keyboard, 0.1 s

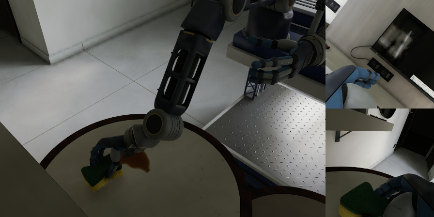R -158 640 486, -38 85 -37, -77 -7 63, 39, tips 13 14 104, 18 65 105, 3 67 105, -11 64 102. L 173 304 497, -99 -3 15, 15 1 99, 81, tips 13 10 103, 18 -89 104, 3 -89 105, -11 -90 102. Camera 1212, 0 67 75, 100 0 0

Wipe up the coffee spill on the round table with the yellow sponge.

R> a2 f8 w12 q3 x13 thumb 0 -1 0
